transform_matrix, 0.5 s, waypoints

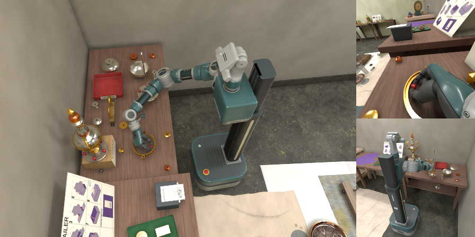R 494 61 733, -62 25 -74, 36 93 1, 5, tips 17 34 124, 15 62 125, 7 45 63, -10 42 56, -22 41 51. Base. Camera 458 756 2165, -9 -51 -86, -98 18 0
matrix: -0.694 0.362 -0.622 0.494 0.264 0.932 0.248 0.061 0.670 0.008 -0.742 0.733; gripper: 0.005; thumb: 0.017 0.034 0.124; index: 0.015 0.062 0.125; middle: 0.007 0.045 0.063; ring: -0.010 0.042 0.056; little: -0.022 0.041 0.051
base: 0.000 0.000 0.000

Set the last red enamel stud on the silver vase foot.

matrix: -0.735 0.361 -0.574 0.505 0.282 0.932 0.226 0.059 0.617 0.005 -0.787 0.778; gripper: 0.000; thumb: 0.015 0.043 0.121; index: 0.016 0.054 0.122; ring: -0.010 0.044 0.056; little: -0.021 0.041 0.051
